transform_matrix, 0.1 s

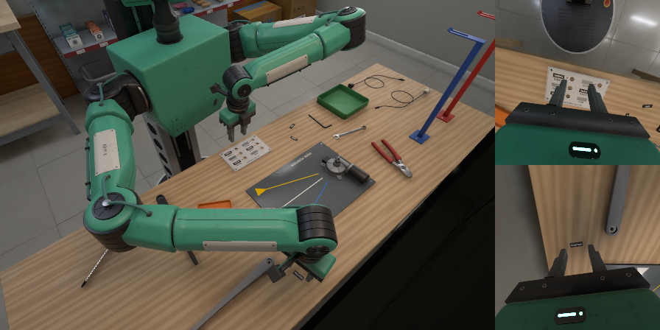R 726 -187 34, 0 1 -100, -100 -4 0, 42. L 308 20 63, -8 0 -100, 9 100 -1, 42. Base. Camera 798 -430 694, -45 46 -77, 72 69 -2
right matrix: 0.043 -0.999 0.004 0.726 -0.999 -0.043 0.010 -0.187 -0.009 -0.004 -1.000 0.034; gripper: 0.042
left matrix: -0.992 0.094 -0.079 0.308 0.094 0.996 0.002 0.020 0.079 -0.005 -0.997 0.063; gripper: 0.042
base: 0.000 0.000 0.000

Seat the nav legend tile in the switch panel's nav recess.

right matrix: 0.043 -0.999 0.003 0.726 -0.999 -0.043 0.009 -0.186 -0.009 -0.004 -1.000 0.034
left matrix: -0.997 0.042 -0.061 0.330 0.042 0.999 0.003 0.084 0.061 0.001 -0.998 0.067
